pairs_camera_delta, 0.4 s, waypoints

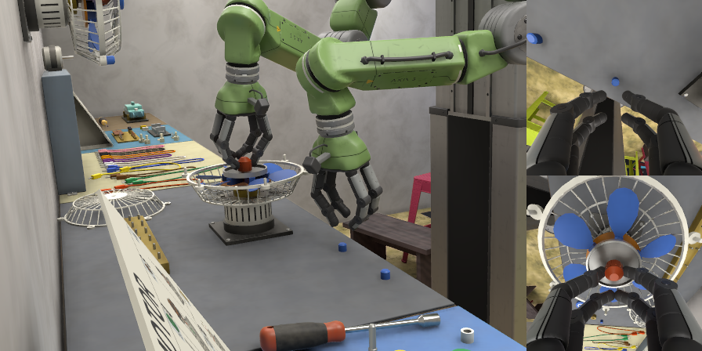R -43 -33 1144, -4 92 39, -87 16 -46, 19, tips 18 -17 147, 18 18 146, -18 7 142, -18 -7 142. L 144 67 1021, 18 92 34, -75 -9 66, 21, tips 19 18 147, 18 -19 146, -18 -19 147, -18 19 146. Base. Camera 355, -7 -97 -22

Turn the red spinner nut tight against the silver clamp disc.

R: position x=+8 y=-2 z=+2 rotation rx=+2.1 ry=+29.5 rz=+6.6 grip=-15 thumb thumb_x=+0 thumb_y=+11 thumb_z=-4 index index_x=+0 index_y=-16 index_z=-6 middle middle_x=+0 middle_y=-2 middle_z=-1 ring ring_x=+0 ring_y=+2 ring_z=-1 | L: position x=+0 y=+0 z=+0 grip=-1 thumb thumb_x=+0 thumb_y=+0 thumb_z=+0 index index_x=+0 index_y=+0 index_z=+0 middle middle_x=+0 middle_y=+0 middle_z=+0 ring ring_x=+0 ring_y=+0 ring_z=+0 | base forward=+0 left=+0 turn_left=+0.0
